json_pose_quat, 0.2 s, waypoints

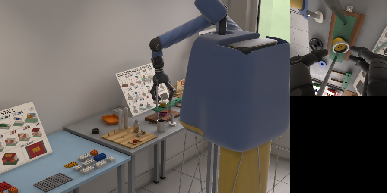R 661 -211 862, -17 -8 -98, 94 30 -18, 62, tips 0 -43 169, 15 42 171, -15 41 171. Base. Camera -1339 1729 1815, 71 -63 -32, -66 -75 0
{"arm": {"position": [0.661, -0.211, 0.862], "rotation": [0.042, -0.587, -0.804, 0.083], "gripper": 0.062, "thumb": [0.000, -0.043, 0.169], "index": [0.015, 0.042, 0.171], "middle": [-0.015, 0.041, 0.171]}, "base": [0.000, 0.000, 0.000]}

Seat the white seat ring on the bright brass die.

{"arm": {"position": [0.663, -0.212, 0.859], "rotation": [0.049, -0.589, -0.800, 0.102], "index": [0.015, 0.041, 0.171], "middle": [-0.015, 0.041, 0.170]}}
